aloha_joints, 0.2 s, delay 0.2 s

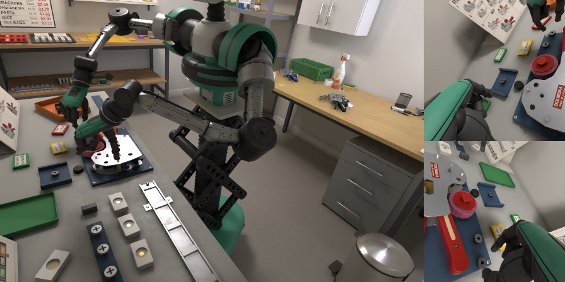R joints 99 56 -114 107 77 -33 14, 495 -143 51, 0 1 -100, 73 68 0, 17, tips 15 24 124, 16 69 125, 6 44 74, -10 40 66, -21 39 60. L joints 41 46 -34 108 61 -73 0, 509 166 109, 0 0 -100, -77 64 0, 62, tips 15 4 124, 15 -101 125, 6 -44 75, -10 -40 66, -21 -39 60. Torso joints 299. Base. Camera 632 815 537, -54 -67 -51, -81 58 10
[0.718, 0.811, -0.589, 1.891, 1.058, -1.275, -0.008, 0.65, 0.015, 0.004, 0.124, 0.015, -0.101, 0.125, 0.006, -0.044, 0.075, -0.010, -0.040, 0.066, -0.021, -0.039, 0.060, 1.720, 0.980, -1.996, 1.876, 1.348, -0.575, 0.252, 0.18, 0.015, 0.024, 0.124, 0.016, 0.069, 0.125, 0.006, 0.044, 0.074, -0.010, 0.040, 0.066, -0.021, 0.039, 0.060, 0.299, 0.000, 0.000, 0.000]

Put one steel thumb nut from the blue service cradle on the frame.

[0.884, 0.538, -0.727, 1.626, 0.854, -1.277, 0.090, 0.32, 0.015, -0.018, 0.124, 0.015, -0.079, 0.125, 0.006, -0.044, 0.075, -0.010, -0.040, 0.066, -0.021, -0.039, 0.060, 1.720, 0.980, -1.996, 1.877, 1.347, -0.575, 0.253, 0.18, 0.015, 0.024, 0.124, 0.015, 0.069, 0.125, 0.006, 0.044, 0.075, -0.010, 0.040, 0.067, -0.021, 0.039, 0.060, 0.299, 0.000, 0.000, 0.000]
